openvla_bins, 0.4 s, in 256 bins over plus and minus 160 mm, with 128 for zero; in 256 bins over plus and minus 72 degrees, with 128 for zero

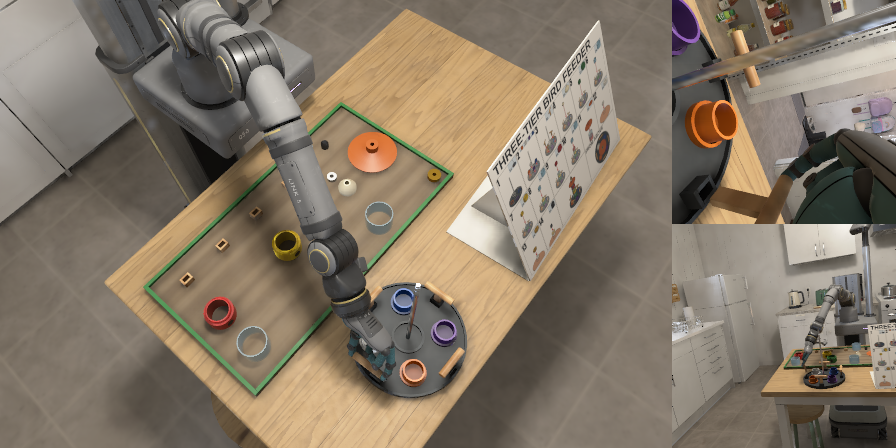R 55 238 901, -15 79 60, 75 48 -45, 38, tips 13 5 104, 13 73 105, 5 38 53. Base. Camera 1001, -7 -47 -88

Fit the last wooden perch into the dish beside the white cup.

129 128 127 128 128 128 71 128 128 128 128 128 128 128 128 128 128 128 128
